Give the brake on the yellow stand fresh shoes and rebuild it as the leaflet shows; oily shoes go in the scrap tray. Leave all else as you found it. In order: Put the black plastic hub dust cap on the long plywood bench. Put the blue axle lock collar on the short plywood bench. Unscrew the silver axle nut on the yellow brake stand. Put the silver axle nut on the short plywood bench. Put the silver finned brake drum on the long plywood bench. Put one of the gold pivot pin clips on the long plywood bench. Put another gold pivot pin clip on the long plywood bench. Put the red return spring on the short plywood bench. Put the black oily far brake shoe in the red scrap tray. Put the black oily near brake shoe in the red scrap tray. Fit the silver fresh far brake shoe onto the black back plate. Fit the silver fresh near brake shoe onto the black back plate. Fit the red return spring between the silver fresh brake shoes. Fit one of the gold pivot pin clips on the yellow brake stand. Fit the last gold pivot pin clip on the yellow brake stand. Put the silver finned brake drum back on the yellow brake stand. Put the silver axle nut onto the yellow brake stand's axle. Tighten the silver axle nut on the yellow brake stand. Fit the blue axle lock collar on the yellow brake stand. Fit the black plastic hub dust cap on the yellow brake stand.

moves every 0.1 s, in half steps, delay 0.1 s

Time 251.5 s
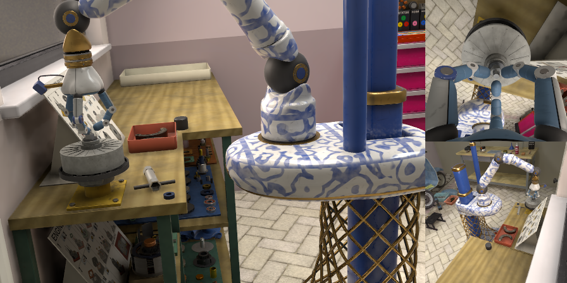C516 R427564518500600500505500600026t500478632i518510632m483510632e502476535

R602502478500482500500
R622534474500476500500m498501500
R619558473499472498500
R608578476500470497500
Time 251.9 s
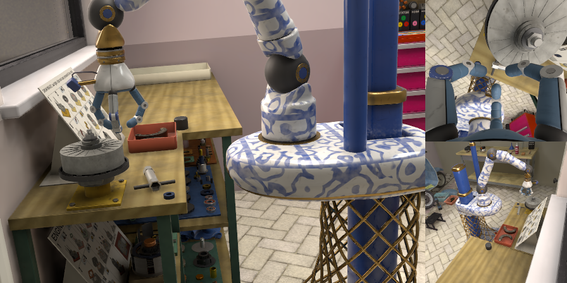C516 R450570512500600500488500599034t500475632i522512633m478513633e517468539

R595592478500470497500
R574602483500474500500
R552606490500478500500
R528592494499484498500
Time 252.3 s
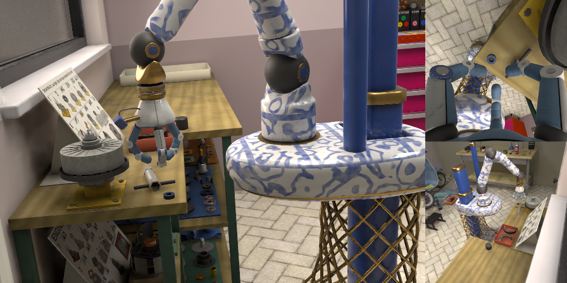C516 R467591509500600501468499595034t500475632i522512633m478513633e516470535

R510568497499492498500
R503536500
hold
R500500500
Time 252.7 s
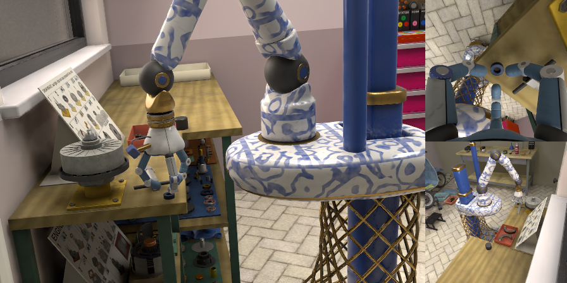C516 R469601508501600501465500594034t500475632i522512633m478513633e511473531

hold
R500502500
R498518501
R496532501
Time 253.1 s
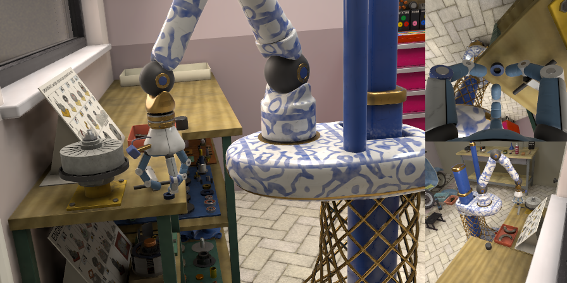C516 R468602508500600500465500594034t500475632i522512633m478513633e510474530

R497524500500498500500
hold
hold
hold
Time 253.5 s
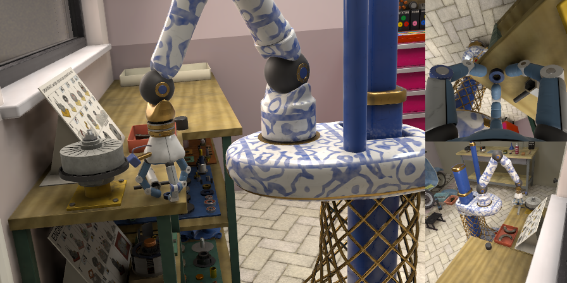C516 R468605508500600500464500593034t500475632i522512633m478513633e508475529

Rt500503500i497499500m502498500
Rt500506500i496498500m504497500
Ri496498500
Rt500504500i496497500m504498500
Rt500503500i496497500m504498500
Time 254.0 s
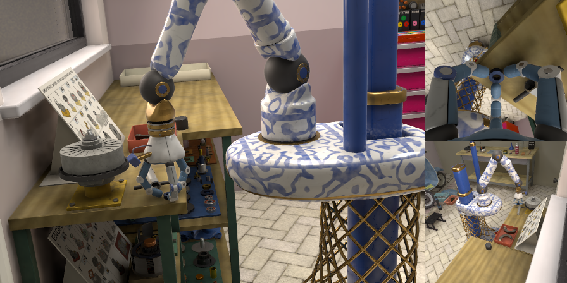C516 R468605508500600500464500593025t500480632i518511633m482510633e508475529

Rt500503500i496498500m504498500
Rt500503500i495498500m501500500
Rt500502498i495497496m505497496
Rt500509493i485492488m515492488
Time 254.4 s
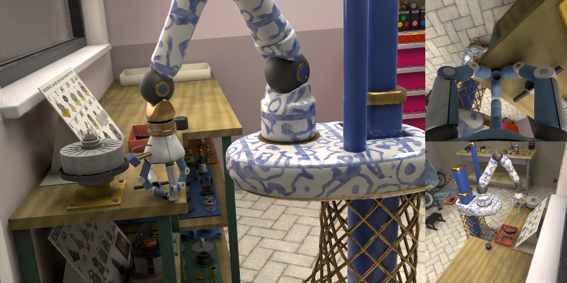C516 R468605508500600500464500593020t500483633i515509633m484509633e508475529

Rt500511491i483490485m518490485
Ri483491487m518490487
Ri483490486m518490486
hold
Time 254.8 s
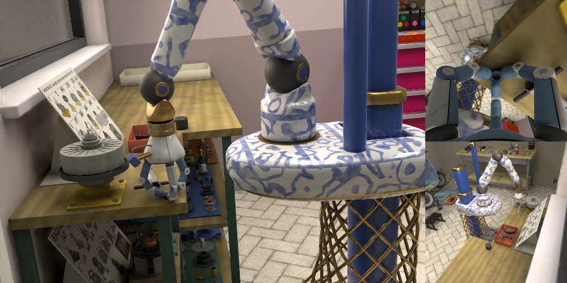C516 R468605508500600500464500593019t500483631i515508632m484509632e508475529

hold
R498472501
R497440502500498500500
R490410503500492500500
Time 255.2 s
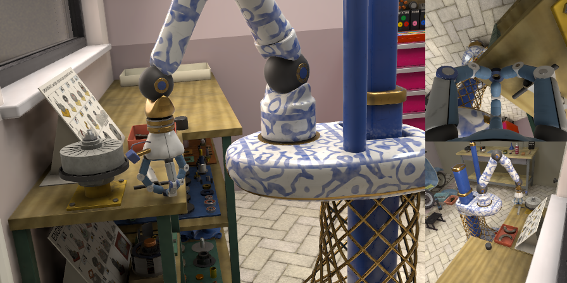C516 R468599509500600500464500593019t500483632i515508632m484509632e512472532

R480394502500486500500t500513491i480490483m520489484
R461388508500482500500t500515490i478489481m522488482
R445388513500482500500i478488480m523488480
R428400517502480499500t500516489i477488480m523487480
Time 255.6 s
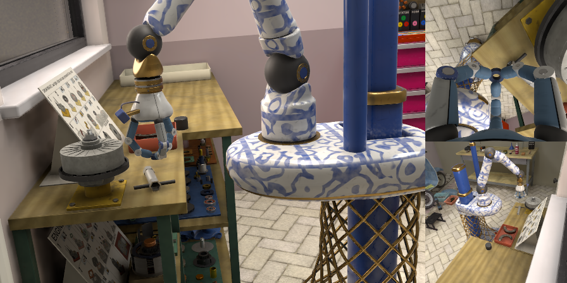C516 R460576510500600500453500588019t500483632i515508632m484509632e520467541

R415410519502478499500i477487479m524487479
R404426520500480500500t500517488i476487478
R393438523500480500500
R393464523500484500500
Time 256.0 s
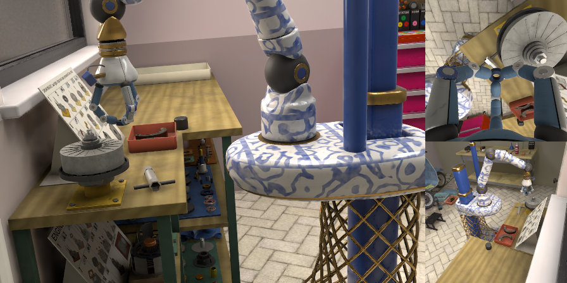C516 R440559515500600500440500580019t500483632i515508632m484509632e512470541

R399486521500486500500
R433516516
R470538507501496502500
R493530500
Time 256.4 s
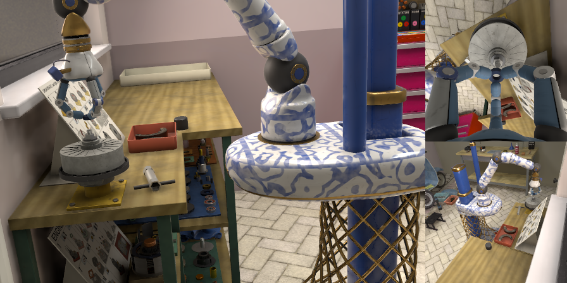C516 R426561518501600500435500576019t500483632i515508632m484509632e501476538

hold
hold
hold
R500506500
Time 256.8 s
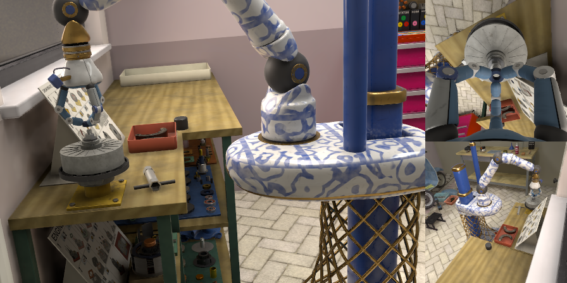C516 R425563518500600500435500576019t500483632i515508632m484509632e500476538

R499510498
R500510497
R502508499
R501508502
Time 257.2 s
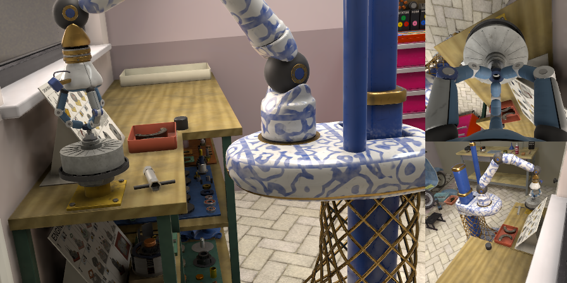C516 R425565518500600500435500576019t500483632i515508632m484509632e500477538

R500510500
R500512500
R500512500
R500512500
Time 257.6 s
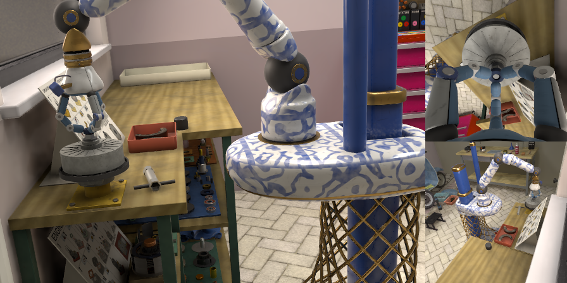C516 R425567518500600500435500576019t500483632i515508632m484509632e499477538

R500514500
R500518500
R500524500
R498530501
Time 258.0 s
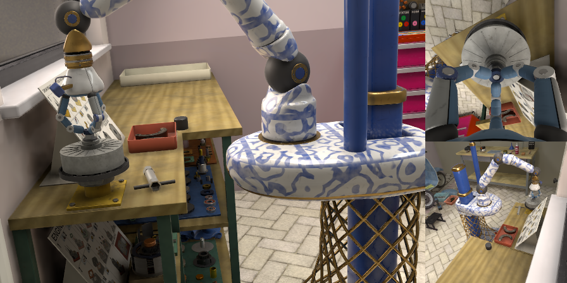C516 R425567518499600500435499576020t500483631i515509632m484509632e499477537

R498532501
R498532501
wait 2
R498514501
R498502501
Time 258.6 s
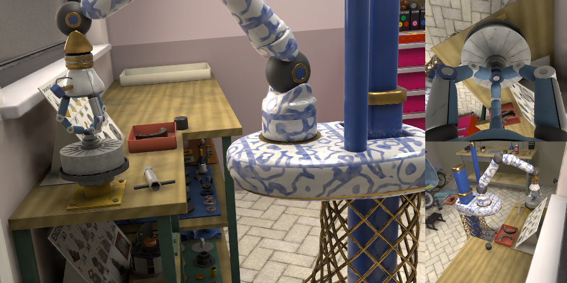C516 R426568518499600500435499576020t500483630i515509631m483509631e499477537

R498500501
hold
hold
R498500501500496500500t500509495i487493491m514492491
R498500501500492500500t500500499i499500500m501500500
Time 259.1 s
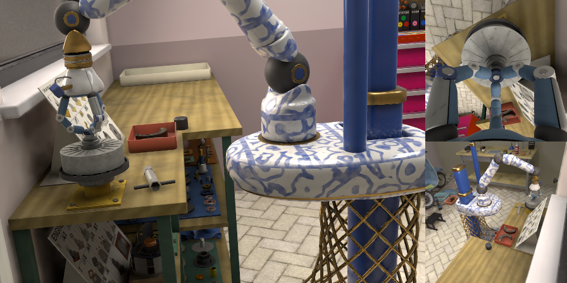C516 R425567518500600500434500576019t500483631i515508632m484509632e499477538

R498500501500490500500t500499500i501500500m500501500
R500500500500490500500t500498500i502501500m499501500
R500500500500490500500t500498500i503501500m498502500
R500496503500492500500t500497500i503502500m497502500
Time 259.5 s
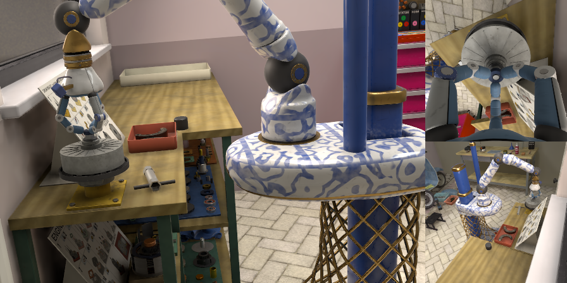C516 R425567518500600500429500571022t500481631i516509632m483509632e499477538

R501476509t500491500i508505500m492505500
R507458520t500487503i512507503m488507504
R517466557t500487506i512507505m489507505
R526486597
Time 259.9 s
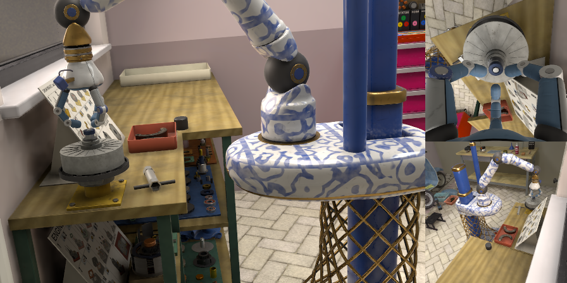C516 R426561521500600500427500568043t500470633i525514634m474514634e503474541

R531502618499502498500
R533508624
R533512624500502500500
R533514624
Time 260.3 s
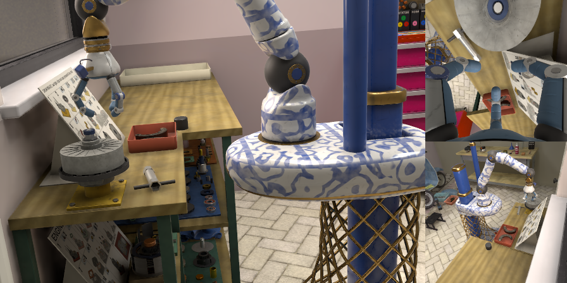C516 R433562546500600499428500569055t500465637i531517637m469518637e510469551

R534516621502504499500t500499500
R534520621
R532520620502504499500
R532522623
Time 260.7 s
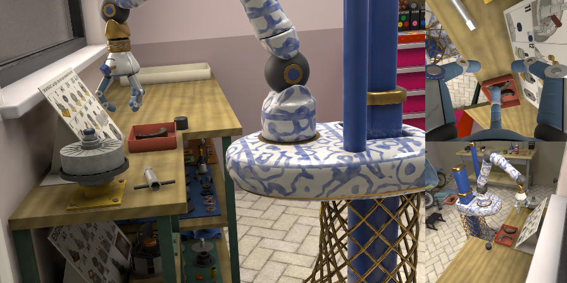C516 R440566573500600499429500571055t500464637i531517637m469518637e512468558

R532522623
R532522620502502499500
R534524621502504499500
R534526621500504500500
